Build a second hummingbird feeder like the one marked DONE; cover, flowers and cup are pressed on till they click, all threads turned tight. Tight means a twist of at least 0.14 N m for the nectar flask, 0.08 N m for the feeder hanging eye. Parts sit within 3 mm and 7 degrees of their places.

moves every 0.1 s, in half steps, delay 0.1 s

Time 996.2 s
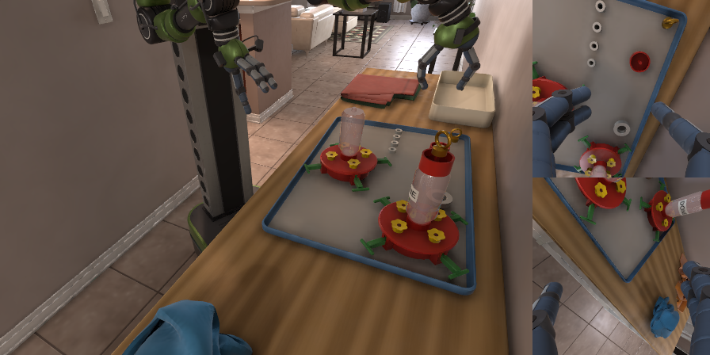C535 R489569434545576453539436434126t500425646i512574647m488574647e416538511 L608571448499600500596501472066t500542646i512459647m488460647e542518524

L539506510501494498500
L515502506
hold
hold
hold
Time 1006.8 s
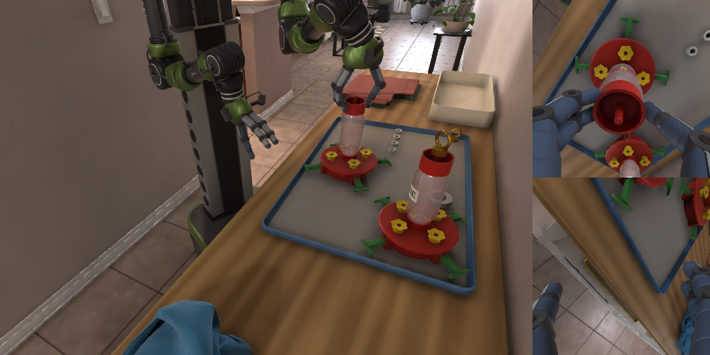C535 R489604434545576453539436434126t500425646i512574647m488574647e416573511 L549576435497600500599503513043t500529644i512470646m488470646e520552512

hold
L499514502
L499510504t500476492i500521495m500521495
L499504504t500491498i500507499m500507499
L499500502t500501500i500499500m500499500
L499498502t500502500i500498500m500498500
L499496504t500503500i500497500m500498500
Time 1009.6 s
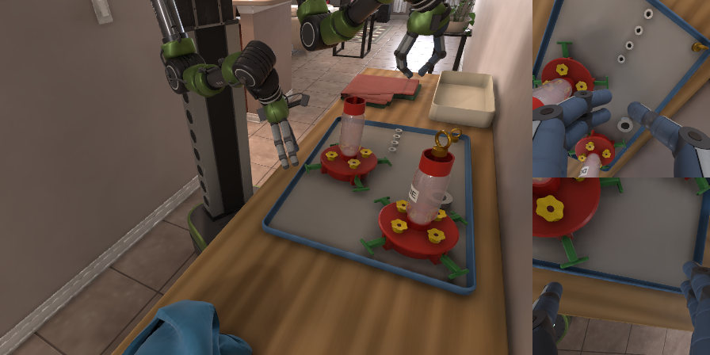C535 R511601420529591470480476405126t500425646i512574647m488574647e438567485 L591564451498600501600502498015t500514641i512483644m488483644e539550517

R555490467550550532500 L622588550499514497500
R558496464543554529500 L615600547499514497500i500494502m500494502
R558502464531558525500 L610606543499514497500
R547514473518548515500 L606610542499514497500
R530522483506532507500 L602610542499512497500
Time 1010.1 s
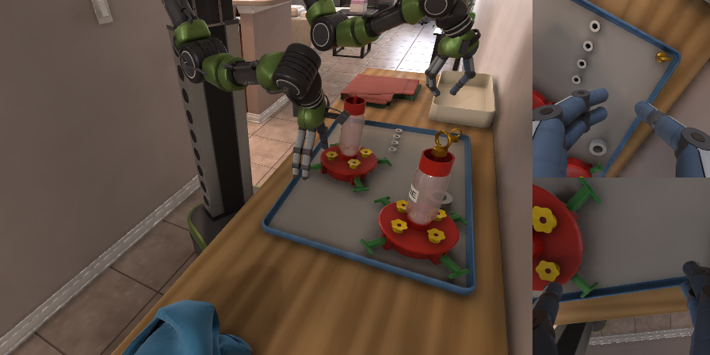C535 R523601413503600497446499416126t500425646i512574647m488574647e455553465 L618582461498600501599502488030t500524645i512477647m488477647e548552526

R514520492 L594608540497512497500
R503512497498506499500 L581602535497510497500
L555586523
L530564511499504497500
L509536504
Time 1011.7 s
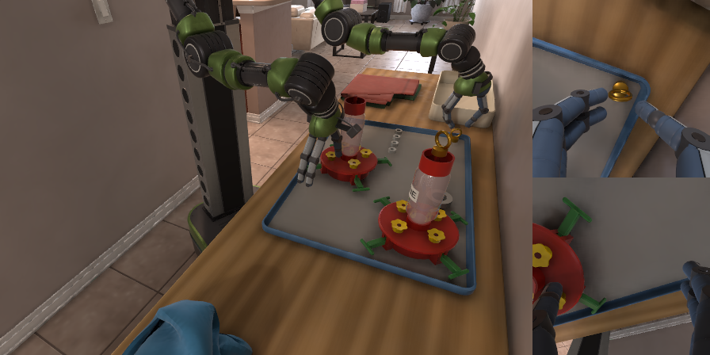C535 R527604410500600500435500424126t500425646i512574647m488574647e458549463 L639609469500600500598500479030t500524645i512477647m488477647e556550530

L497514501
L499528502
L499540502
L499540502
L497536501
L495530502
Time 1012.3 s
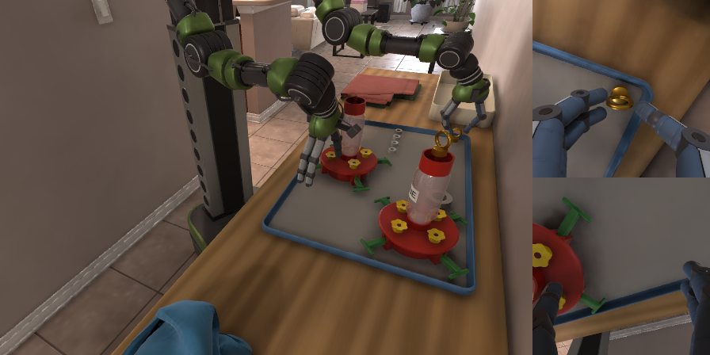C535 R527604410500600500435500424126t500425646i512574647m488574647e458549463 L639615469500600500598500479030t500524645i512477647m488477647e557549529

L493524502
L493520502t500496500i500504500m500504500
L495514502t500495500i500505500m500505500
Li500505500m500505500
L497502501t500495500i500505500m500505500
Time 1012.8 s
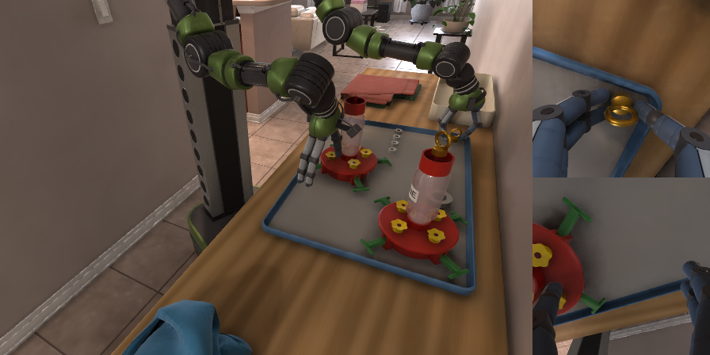C535 R527604410500600500435500424126t500425646i512574647m488574647e458549463 L638621469500600500598500479025t500521645i512480647m488480647e557549529

Lt500501500i500505500m500505500
Li500505500m500505500
Li500506500m500505500
Li500506500m500506500
Li500506500m500506500
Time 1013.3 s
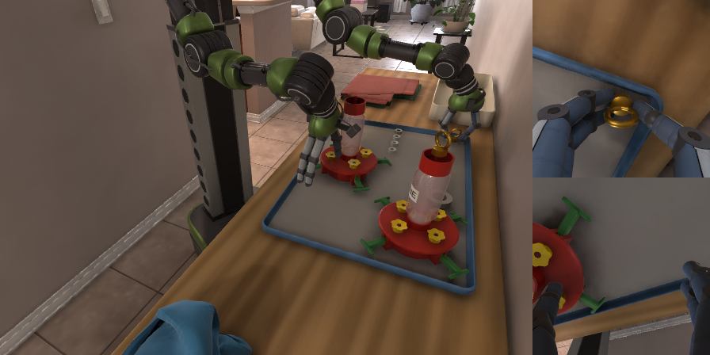C535 R527604410500600500435500424126t500425646i512574647m488574647e458549463 L638621469500600500598500479020t500521645i512483647m488486647e557548529

Li500507499m500501499
Li500508499
Li500508499m500499499
Li500503499m500501500
Lt500494498i500507497m500506499
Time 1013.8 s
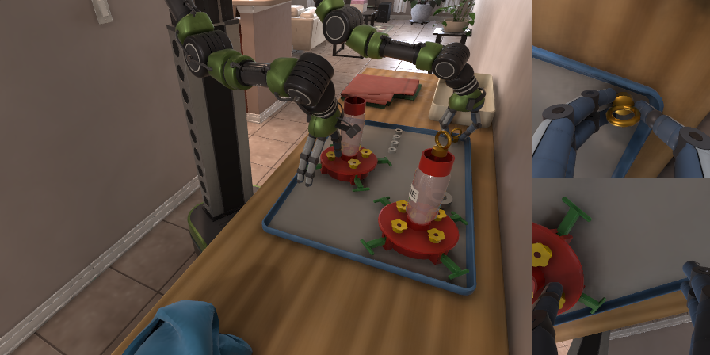C535 R527604410500600500435500424126t500425646i512574647m488574647e458549463 L638621469500600500598500480018t500522646i512486648m488488646e557548529

Lt500488496i500511495m500510497
Lt500484494i500514494m500512495
hold
L497496501t500486495
L496474500
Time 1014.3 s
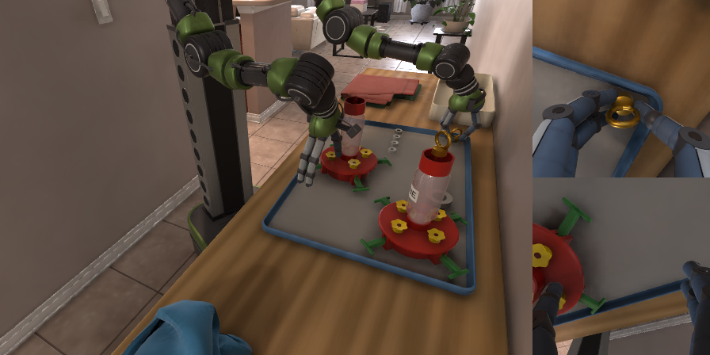C535 R527604410500600500435500424126t500425646i512574647m488574647e458549463 L638621469500600500598500479014t500520645i512487647m488490646e557548529

L490446498
L462414488500496500500
L426394474499492502500
L391392461499490502500
L370400453499488502500
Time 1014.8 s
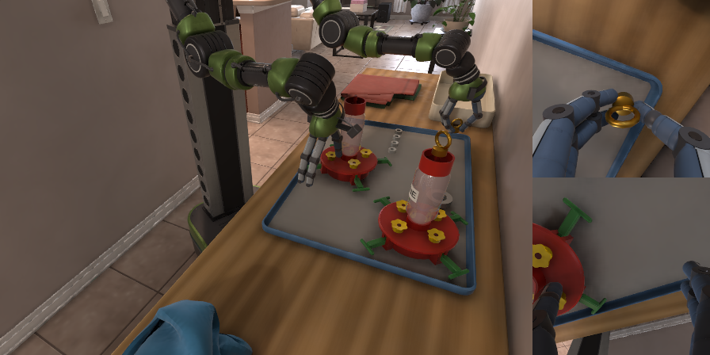C535 R527604410500600500435500424126t500425646i512574647m488574647e458549463 L634610467500600500598500481014t500520645i512488647m488490646e553552530

L359410449501488503500
L357414448501488503500
L357416448501488503500
L357418448501488503500
L357416448501488503500
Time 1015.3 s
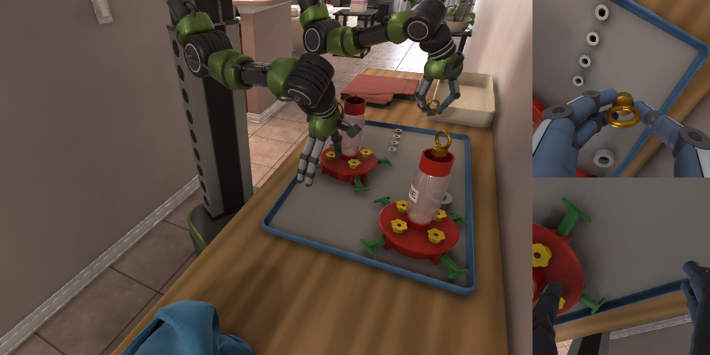C535 R527604410500600500435500424126t500425646i512574647m488574647e458549463 L606591456499600499599501489014t500520645i512488647m488490646e540557527

L358416447501488503500
L358414447499490502500
L358416447499490502500
L357414448499490502500
L359418449497490501500
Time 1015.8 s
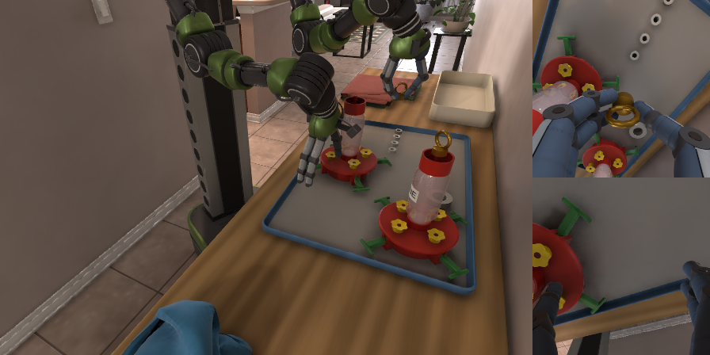C535 R527604410500600500435500424126t500425646i512574647m488574647e458549463 L577574445498600499600502497014t500520645i512488647m488490646e530555519

L363434451492492499500
L373456457488492498500
L411488471496494500500
L452510484507498503500
L485518494511500504500
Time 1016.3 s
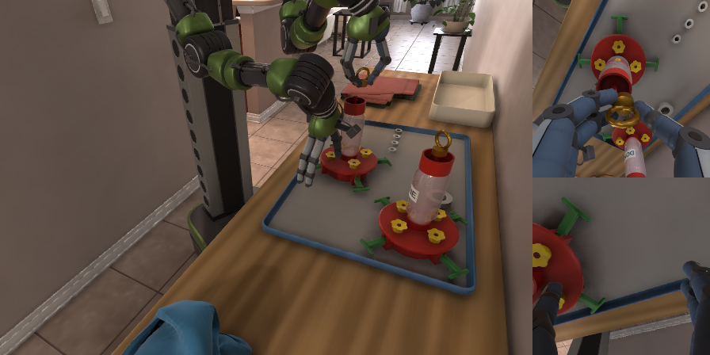C535 R527604410500600500435500424126t500425646i512574647m488574647e458549463 L550562435500600494600501503014t500520645i512488647m488490646e520551511

hold
hold
hold
hold
hold
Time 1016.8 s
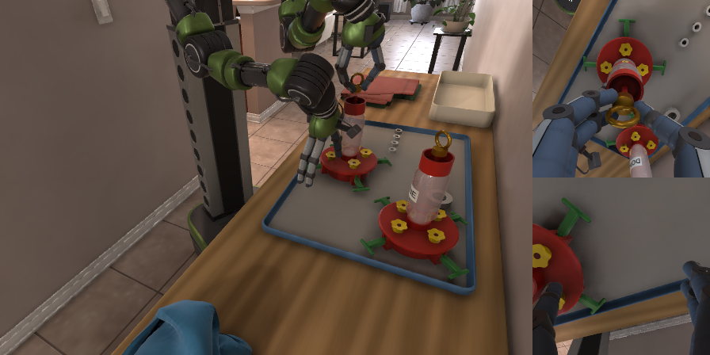C535 R527604410500600500435500424126t500425646i512574647m488574647e458549463 L548564434498600499600502504014t500520645i512488647m488490646e519550509

hold
L501500503
L502500505
L502500505
hold
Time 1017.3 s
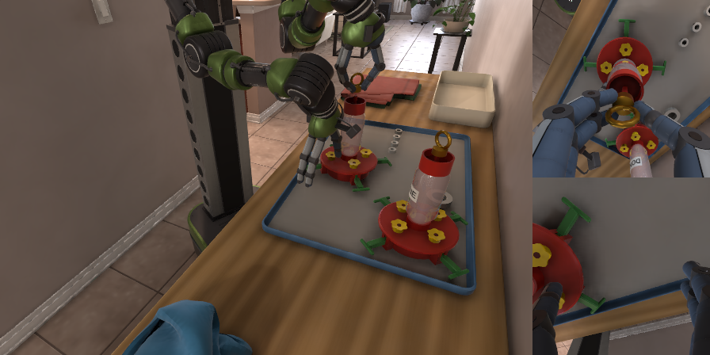C535 R527604410500600500435500424126t500425646i512574647m488574647e458549463 L548564434498600499600502504014t500520645i512488647m488490646e519550509

hold
hold
L499506502501500503500
L501514503500500504500
L501520503
L501520503499500504500
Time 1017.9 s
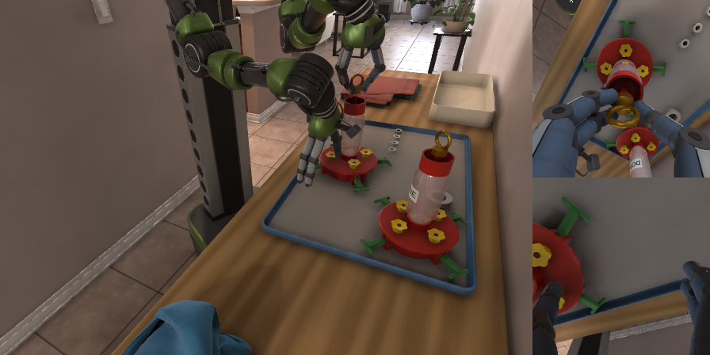C535 R527604410500600500435500424126t500425646i512574647m488574647e458549463 L548565435497600499600503504014t500520645i512488647m488490646e520550510

hold
L499506502
hold
hold
hold
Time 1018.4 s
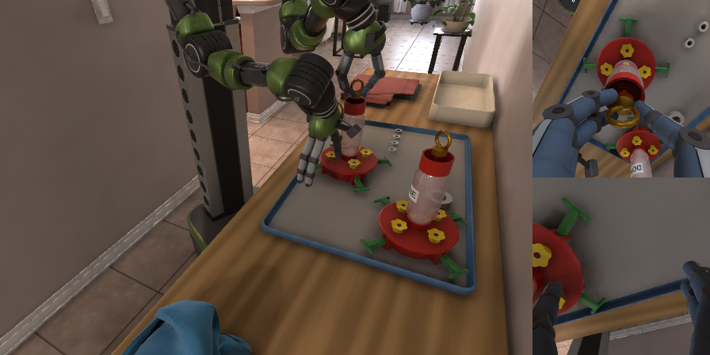C535 R527604410500600500435500424126t500425646i512574647m488574647e458549463 L548568434495600499600505504014t500520645i512488647m488490646e520551511

R507512509 L499502504500548500500
R513526518 L498506506500596500500
R516536521 L498504506500636500500
R514536520 L498504506498640499500t500490497i500509497m500508497
R510534514 L499500504498602499500t500497499i500503499m500503499
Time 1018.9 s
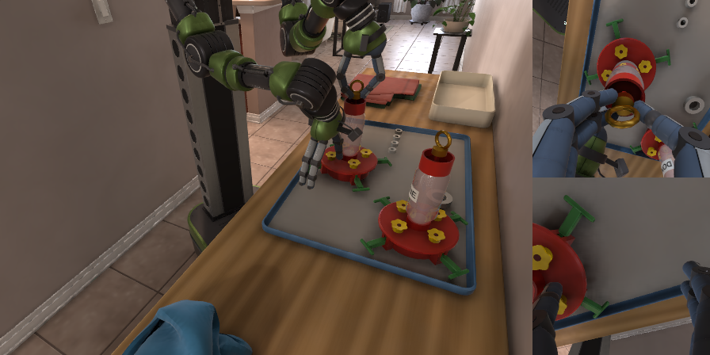C535 R529607412500600500435500424126t500425646i512574647m488574647e459549463 L548569435495600502593506463014t500520645i512488647m488491646e520554515

R505534510 L497498501497552497500t500501500i500499500m500499500
R500534504501500498500 L486496491493496491500t500502500i500498500m500498500
R499534504 L475494482485458482500t500503500i500497500m500497500
R497542503 L458492480476442467500t500504500i500496500m500496500
R499546504 L452490486469444456500t500508500i500488499m500486500
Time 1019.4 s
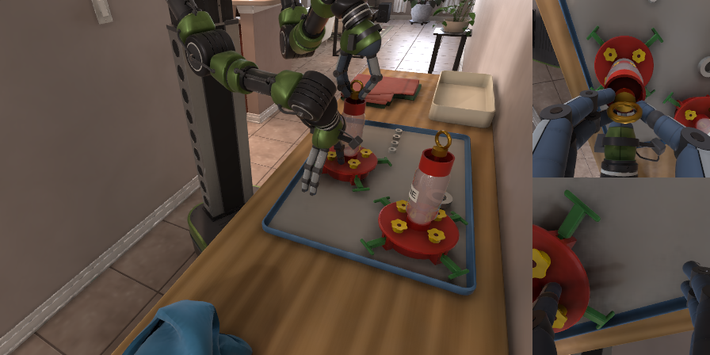C535 R530613413502600501435502424126t500423645i512574647m488574647e459549463 L546568434500600500575500434019t500523645i512485647m488489646e519557519

R498544506t500503502 L466492500470462455500t500505500i500489499
R501540509t500505503 L487494512477480459500t500501500
Rt500508504 L495498524485494471500i500497500m500495500
Rt500510505 L489500530
Rt500511505 L486502537496500492500
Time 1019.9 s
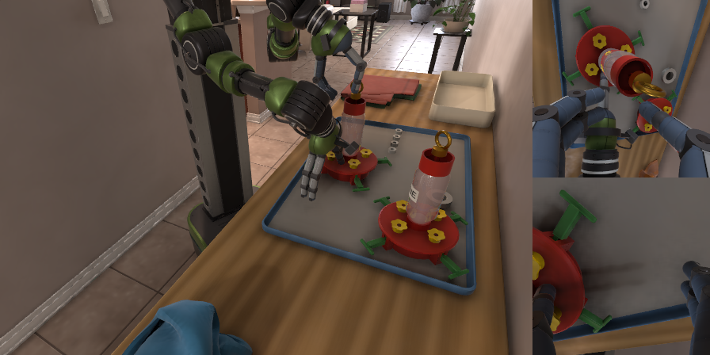C535 R529614412507600505435508424126t500419643i512574647m488574647e459547461 L540567433530594485584466458036t500528645i512474646m488475646e509561525

Rt500511505 L492500540
Rt500511505 L509502540
Rt500512505 L522500534
L536502524t500501501
Rt500513505 L543502512
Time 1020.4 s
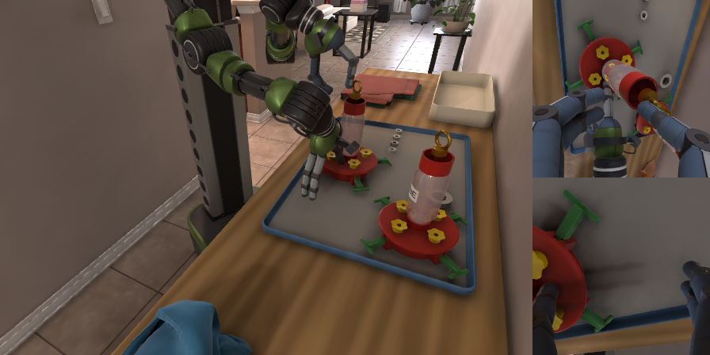C535 R530614413507600506436509424126t500421644i512574647m488574647e460547461 L539567441534593483583462459036t500527645i512474646m488474646e508565532

Rt500513505 L544500495
Rt500514505 L538500478
L526500465
L509502459
Rt500513505 L491502460
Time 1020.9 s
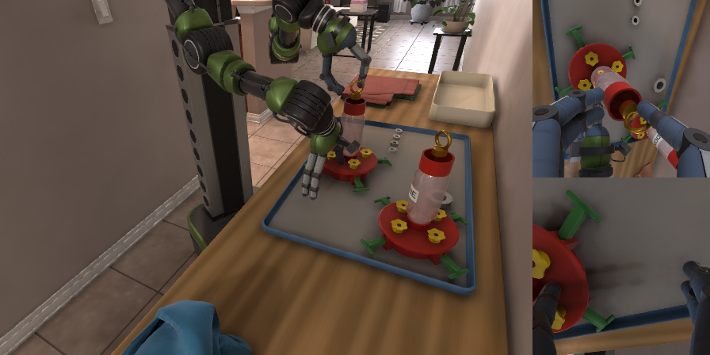C535 R530614413507600506436509424126t500423645i512574647m488574647e460547461 L546567440533593484583463459035t500526645i512474646m488474646e511564531

Rt500514505 L478502468t500502500
L468500484
L464500499
L468502516t500499500
Rt500515506 L477502528
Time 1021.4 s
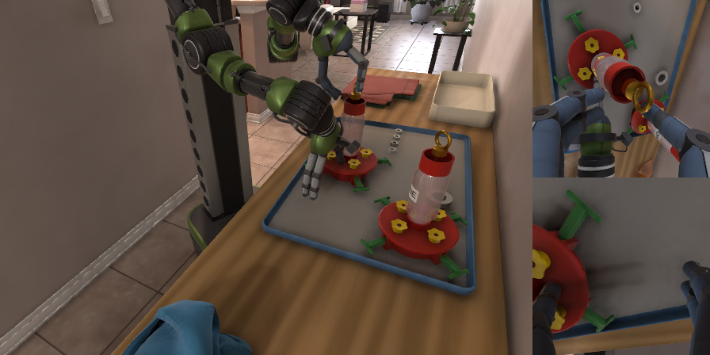C535 R530614413507600506436509424126t500423644i512574647m488574647e460547461 L542567434534593483583463459039t500530646i512474646m488474646e509562527

L488502526t500497500
Rt500516506
hold
Rt500517506 Lt500498499
hold
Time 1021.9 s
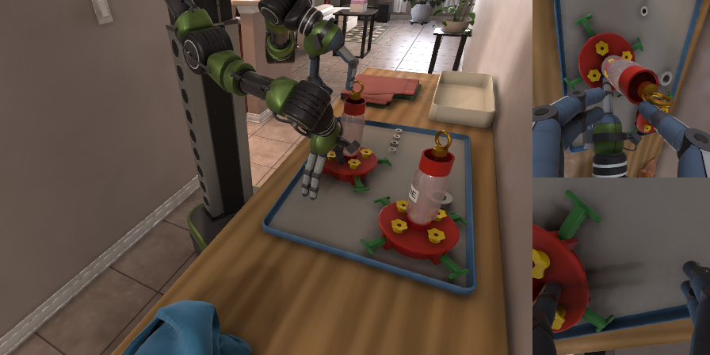C535 R530614413507600506436509424126t500423645i512574647m488574647e460547461 L538567438534593483583462459037t500528646i512474646m488474646e508564530

hold
Rt500517506
hold
Rt500518507 L506502500
L509504499
hold
Rt500518506 Lt500501501
L506502500
Rt500519506 Lt500502501
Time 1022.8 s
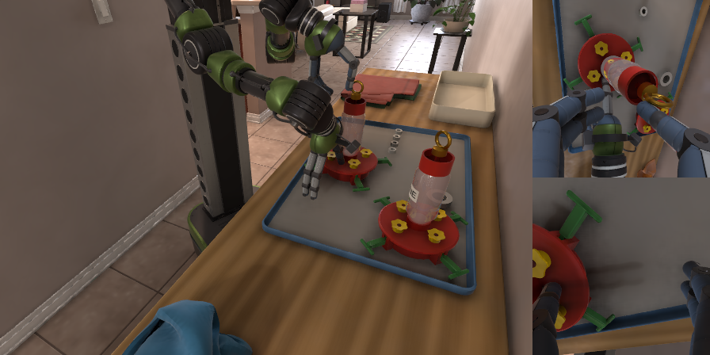C535 R530614413507600506436510424126t500424645i512574647m488574647e460547461 L538567438534593483583463459035t500526645i512474646m488474646e508564530

hold
hold
Lt500502500
L505502504
L509502516t500503500
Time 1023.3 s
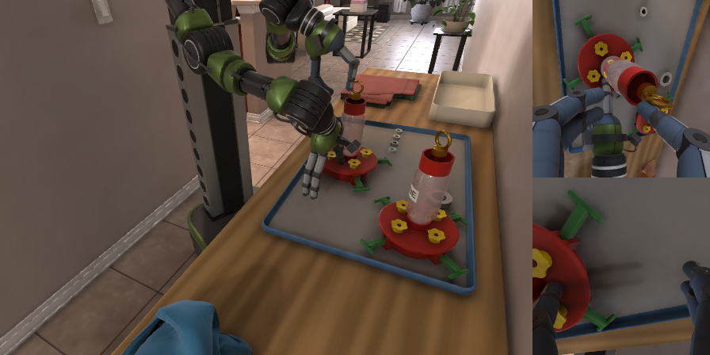C535 R530614413507600506436510424126t500425646i512574647m488574647e460547461 L538567438534593483583463459035t500526646i512474646m488474646e508564530

L514502526
L525502529
L537500522
L544502508
L544502491t500501501
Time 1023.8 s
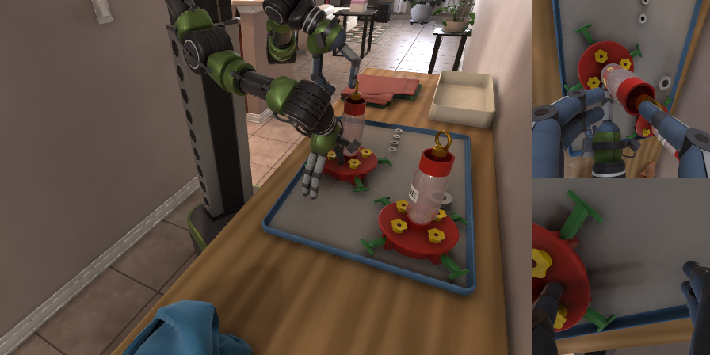C535 R530614413507600506436510424126t500425646i512574647m488574647e460547461 L541567442534593483583463459037t500528645i512474646m488474646e509565533

L535502475
L522502463
L505502459
L489502460
L475502471
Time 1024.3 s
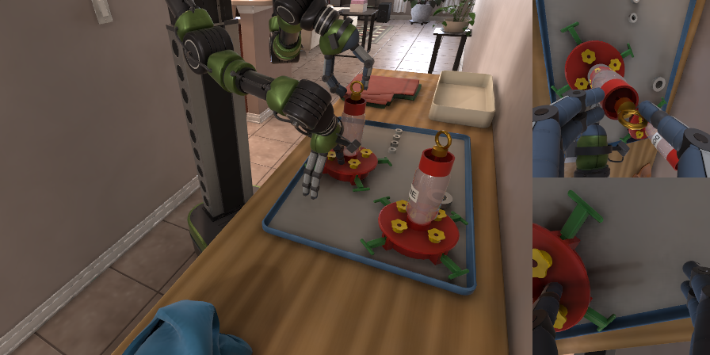C535 R530614413507600506436509424126t500425646i512574647m488574647e460547461 L547567438534593484583463459037t500528646i512474646m488474646e511563529

L466502483
L463502501t500499499
L468502516t500498499
L478502530t500497499
L492502538t500496499
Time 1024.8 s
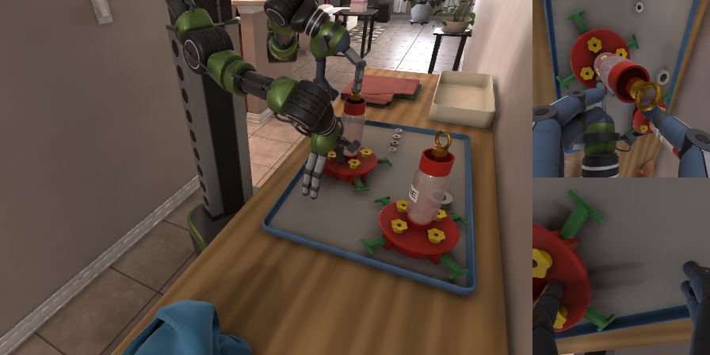C535 R530614413507600506436510424126t500425646i512574647m488574647e460547461 L540567435534593483583463459039t500530646i512474646m488474646e509563527

L509502540
L523502534t500497499
L537502522
L544502508
L542502490t500501500
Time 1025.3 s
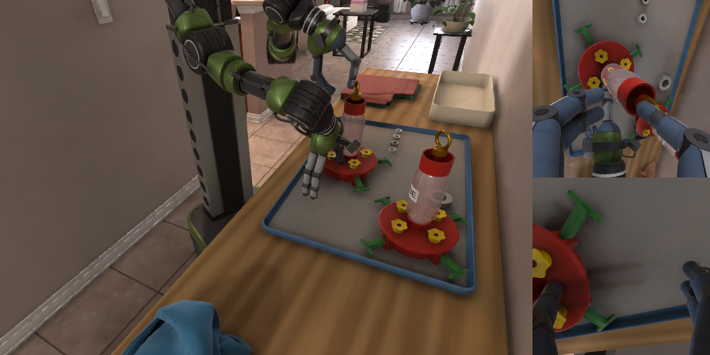C535 R530614413507600506436509424126t500425645i512574647m488574647e460547461 L541567442534593483583463459034t500525645i512474646m488474646e509565533

L537502475t500502501
L522502463t500503501
L507502458t500504501
L489502462
L475502469t500503501
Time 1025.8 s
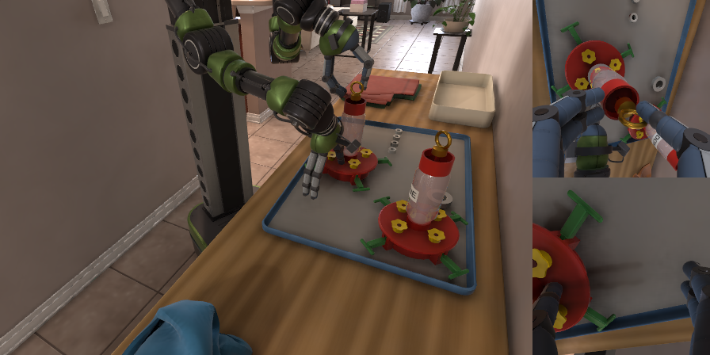C535 R530614413507600506436509424126t500425646i512574647m488574647e460547461 L547567438534593484583463459035t500526645i512474646m488474646e511563529

L465502485
L467502492501498503500
L485502482503482510500t500499500
L514502469507464520500
L545504483510446536500t500497499
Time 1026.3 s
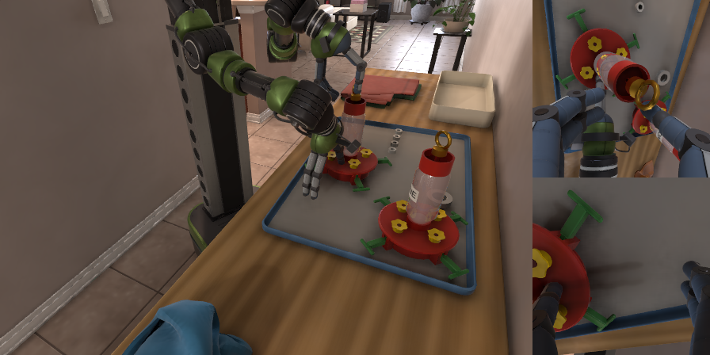C535 R530614413507600506436510424126t500425646i512574647m488574647e460547461 L541568434533593485585464461039t500530646i512474646m488474646e509561525

L563508509511436549500t500494499i500505500m500504500
L555510525508438552500
L535508526505450544500t500498500i500501500m500501500
L515504516502470529500t500493498i500504499m500505499
Lt500497500i500502500m500502500
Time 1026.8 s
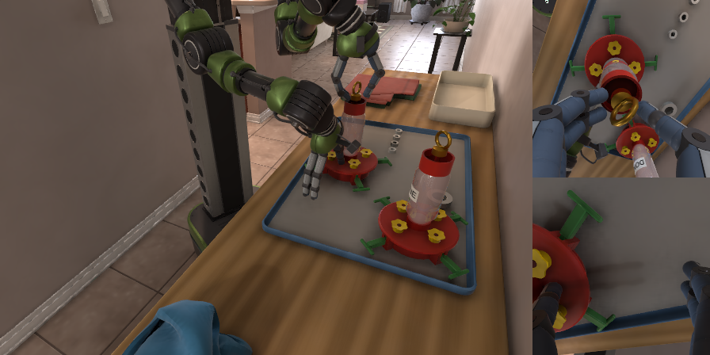C535 R530614413507600506436510424126t500425645i512574647m488574647e460547461 L549569434506600499600494497030t500524645i512477646m488477646e518552512

Lt500492498i500507499m500506499
Lt500501501i500500501m500499501
L504502500t500503501
Li500499501m500499501
Lt500501500i500505500m500505500
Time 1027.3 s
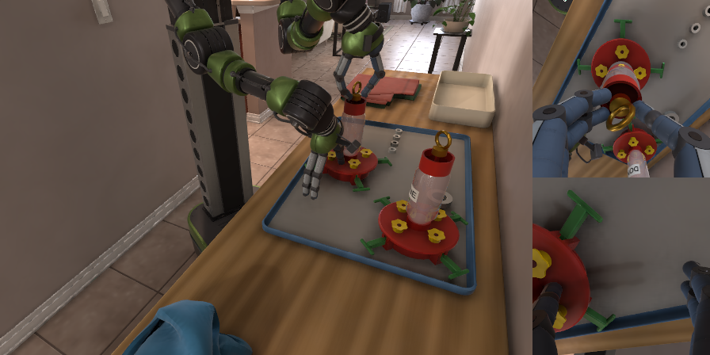C535 R530614413507600506436510424126t500425645i512574647m488574647e460547461 L549569435500600500600500503024t500521645i512480647m488480646e519551511

L504502500m500505500
Li500506500m500505500
Lt500501500i500505500m500505500
Lt500500501i500501499m500501499
Rt500519506 Lt500492497i500507497m500507497
Lt500481493i500514494m500514494
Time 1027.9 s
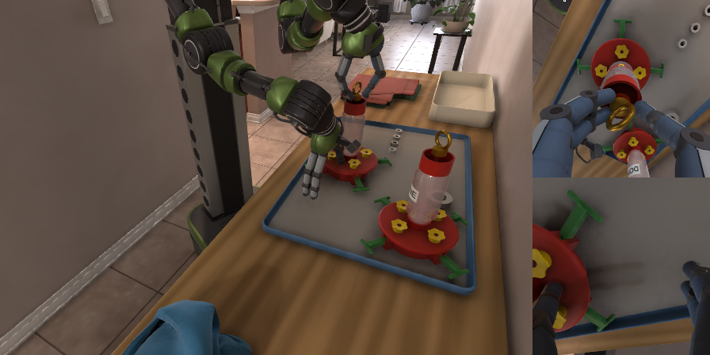C535 R530614413507600506436510424126t500425645i512574647m488574647e460547461 L549569435500600500600500503021t500522645i512485647m488484647e519551511

Lt500472486i500522490m500522490
Lt500475487i500522489m500523489
Lt500475487i500523489m500524489
Lt500477489i500524489
Lt500479490i500524488m500525488
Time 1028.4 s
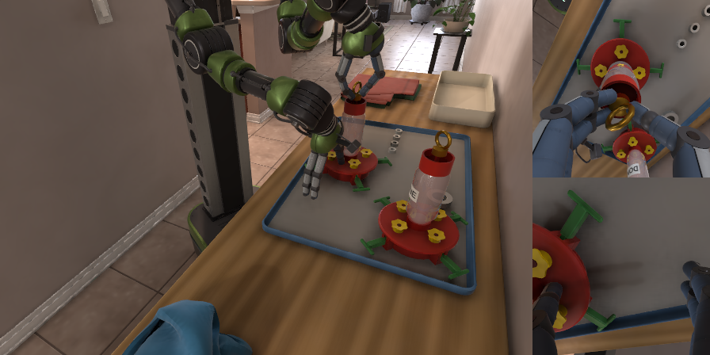C535 R530614413507600506436510424126t500425645i512574647m488574647e460547461 L549569435501600499600499503011t500514642i512487646m488485646e519551511

L504506500501516503500t500482492i500522489m500522489
L504510500501542503500t500481491i500523488m500523489
L504512500500566500500t500479490i500525487m500524488
L504512500500580500500t500480491
L504512500500584500500
